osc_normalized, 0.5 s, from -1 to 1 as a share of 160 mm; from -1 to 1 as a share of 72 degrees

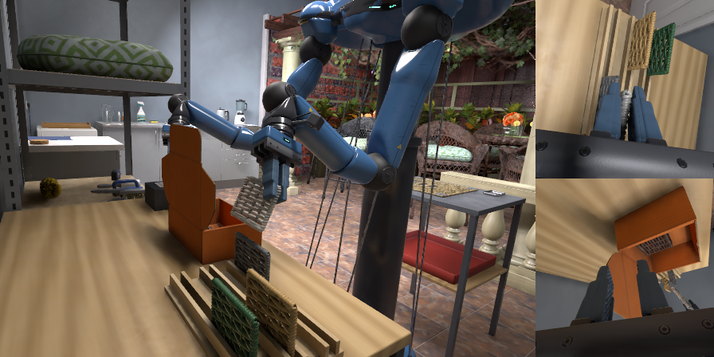R 566 -227 180, 20 62 -75, -95 31 0, 30. L 520 268 195, 32 52 -79, 91 6 41, 14. Base. Camera 837 770 346, -50 -84 -20, -86 50 5

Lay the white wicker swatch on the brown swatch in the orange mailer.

[0.000, 0.000, 0.000, 0.000, 0.000, 0.000, 0.37, 0.049, -0.700, -0.079, 0.003, -0.114, 0.001, 0.83, 0.000, 0.000, 0.000]
